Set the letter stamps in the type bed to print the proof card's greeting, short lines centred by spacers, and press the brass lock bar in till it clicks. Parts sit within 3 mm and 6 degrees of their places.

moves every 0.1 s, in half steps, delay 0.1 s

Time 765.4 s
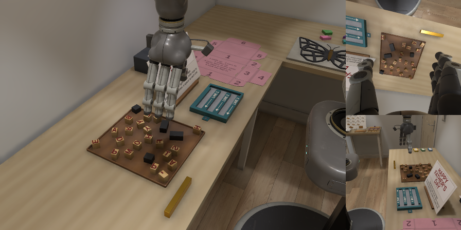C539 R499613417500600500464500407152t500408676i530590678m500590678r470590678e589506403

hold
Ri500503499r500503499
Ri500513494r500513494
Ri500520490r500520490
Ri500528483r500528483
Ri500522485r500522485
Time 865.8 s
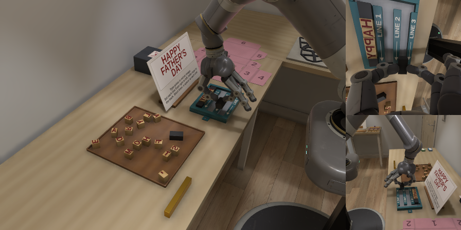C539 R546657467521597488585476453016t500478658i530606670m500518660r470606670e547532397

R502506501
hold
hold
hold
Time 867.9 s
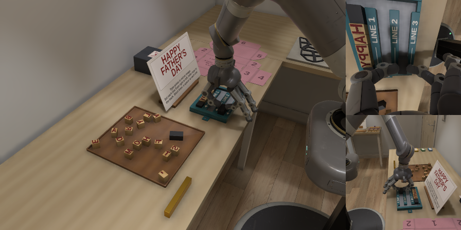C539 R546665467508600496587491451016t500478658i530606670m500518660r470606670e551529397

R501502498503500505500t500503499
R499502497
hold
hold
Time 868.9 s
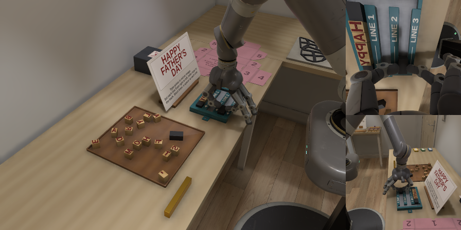C539 R546665466504600498587495451018t500478657i530606670m500518661r470606670e552528397

R498472499i500510493r500510493
R495456496500498500500i500513491m500502499r500513491
R486446491500492500500i500513491r500512491
R463450478500484500500t500500501i500509493r500510493
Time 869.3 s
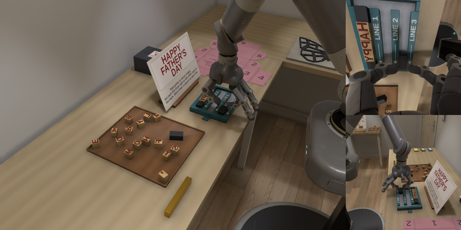C539 R546658465504600498588495452024t500476657i530616664m500522660r470616664e557523392

R438464465501476498500i500506495
R413482458501468498500r500504497
R397496455499464497500
R387502458498462499500
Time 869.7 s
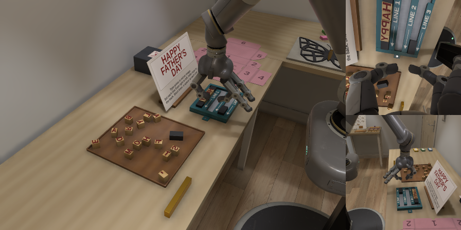C539 R530651457505600499596495471024t500475658i530624658m500522660r470624658e557524385

R380502462500462500500r500501499
R373500464500464500500
R365502468499462502500r500502498
R363504475499464502500
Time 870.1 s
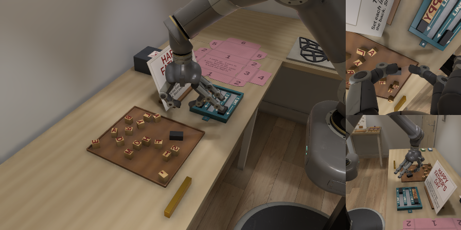C539 R503651449507600501600493500024t500475658i530624657m500522660r470623659e549532382

R366504478499466502500
R392506484499472502500
R425504493499482502500
R461502498499492504500
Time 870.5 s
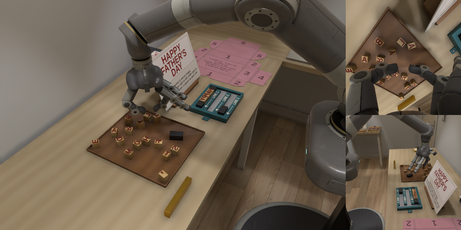C539 R478652445507600502597492522024t500475658i530624657m500522660r470623659e541541385

R485500500
R499500502499500502500
R501500503
hold
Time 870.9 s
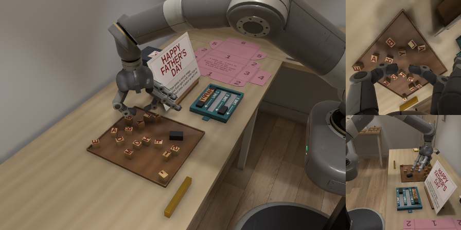C539 R473652444506600502597493525024t500475658i530624657m500522660r470623659e539544386

hold
hold
R498510506t500499500m500501500
R496522511500498500500
R495536515
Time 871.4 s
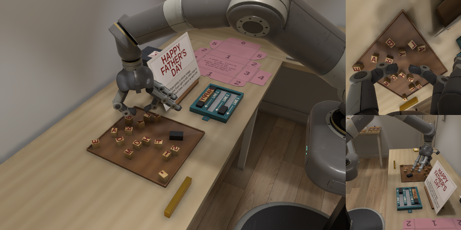C539 R473654445506600502597493525024t500475658i530624657m500523660r470623659e538545387

R495544515
R498546512
R498540508499500502500
R499526504
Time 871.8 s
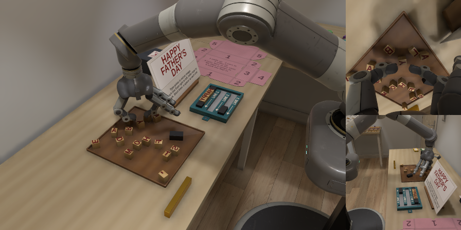C539 R472662448507600502596493526025t500475658i530624657m500523660r470623659e535550389

R499510504t500505500m500496500r500502498
R499502502m500495500
R501502498t500505500m500495500
Rt500504500m500495500
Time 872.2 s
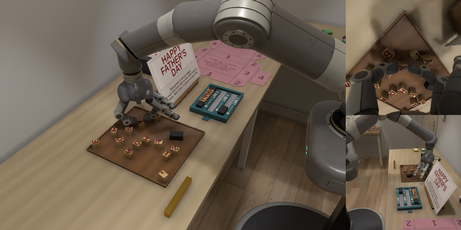C539 R472666449506600501596494526020t500478658i530624657m500521660r470622659e534551390

Rt500499500m500499500
Rt500500499i500497503m500496498r500501499
Rt500500498i500493506r500497502
Rt500502498m500495498r500495504
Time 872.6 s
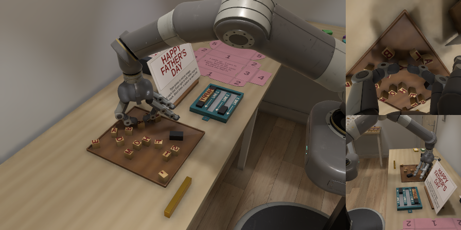C539 R472666448506600501596494526017t500478658i530623658m500519660r470621660e534551390

Ri500492506r500496503
Ri500493505r500499501
Ri500493505
R500496500i500493505r500501499
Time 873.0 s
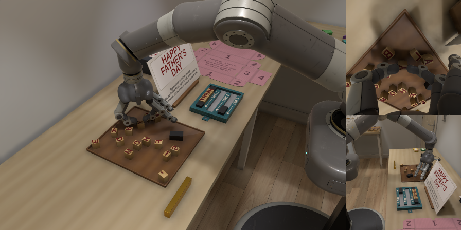C539 R472666448506600501596494526017t500478658i530613666m500518660r470613667e534551390

R502482501
R502462501
R502438501i500498501r500498501
R506426502r500497502
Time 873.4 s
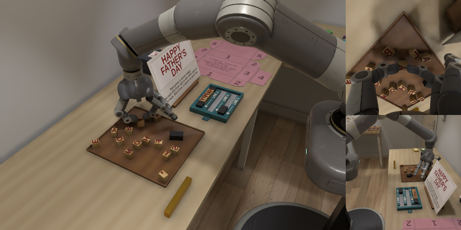C539 R472660448506600501596494526017t500478658i530608670m500518660r470613666e536547389

R523434507501506498500r500496502
R546452515501514496500i500499501r500496502
R576476526500522494500r500496502
R602492535501530492500r500496502
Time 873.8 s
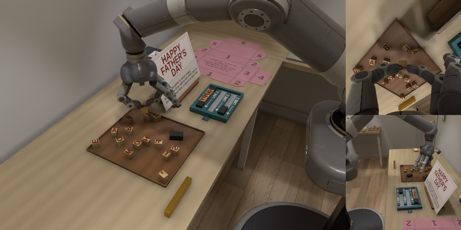C539 R479647451507600502598493519017t500478658i530607671m500518660r470608669e542539388

R618500539501534490500i500501499
R619500540501534490500
R621500543499534489500
R623502543499536491500t500502499i500499500
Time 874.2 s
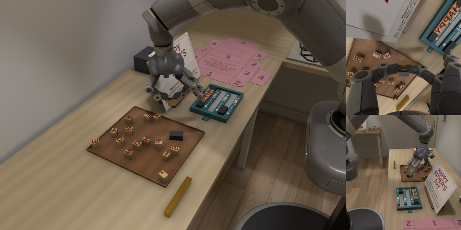C539 R505647459513599500599487494017t500478658i530607670m500518660r470605671e547532389

R623508543499536491500
R621512541497534489500
R619520542497534489500
R611528540497532491500
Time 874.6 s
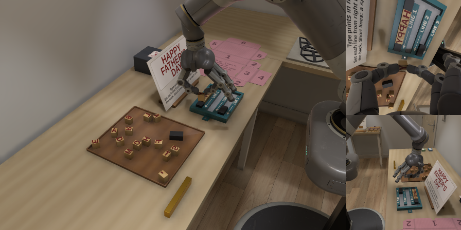C539 R529649467518598494594481471017t500478658i530605671m500518660r470605671e549530393

R587530530498524493500
R558530521499516496500
R530524510499508496500
R511516504
